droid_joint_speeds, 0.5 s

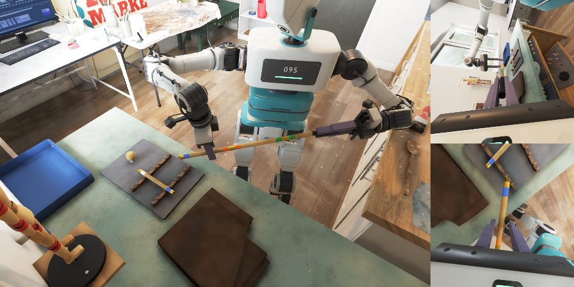R joints 102 50 -88 92 111 -103 122, 442 -249 1005, -18 13 -98, -96 -25 14, 40. L joints -1 55 6 133 -60 53 -119, 359 104 1062, 23 -96 -15, -34 7 -94, 14. Torso joints 326. Base. Camera 971 -147 1612, -68 -11 -73, -15 99 -1

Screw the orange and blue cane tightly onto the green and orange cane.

[0.15, 0.04, 0.04, -0.07, -0.06, -0.13, 0.09, 0.69, -0.20, 0.42, 0.05, -0.11, 0.53, -0.16, 1.29, 1.00, -0.003, 0.000, 0.000, 0.000]
